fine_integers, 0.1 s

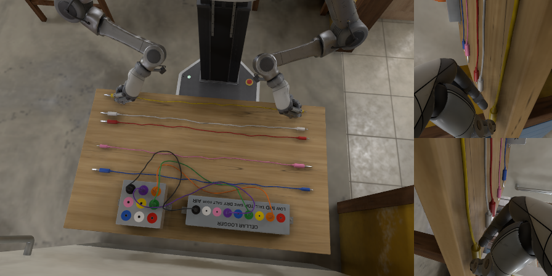R 370 -386 17, 2 -82 -57, 100 2 0, 11, tips 15 31 135, 16 70 136, 7 47 80, -11 44 71. L 369 329 20, 0 82 -57, -100 0 0, 9, tips 16 -33 134, 16 -68 136, 7 -47 80, -11 -43 71. Base. Camera 851 27 1045, -31 -4 -95, -10 99 -1
37049,-38551,1689,16186,16594,-8482,1106,1534,3123,13457,1618,7006,13562,707,4691,7988,-1068,4352,7093,36866,32902,2049,-16454,16376,8580,874,1558,-3265,13439,1632,-6850,13556,674,-4667,7957,-1067,-4328,7095,0,0,0

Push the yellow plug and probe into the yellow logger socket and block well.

37025,-38581,1117,16190,16605,-8449,1081,1543,3124,13461,1595,7037,13561,692,4667,7965,-1120,4396,7104,36730,32958,1094,-16444,16410,8571,865,1567,-3265,13442,1588,-6885,13486,664,-4677,7978,-1068,-4323,7097,-4,2,-1
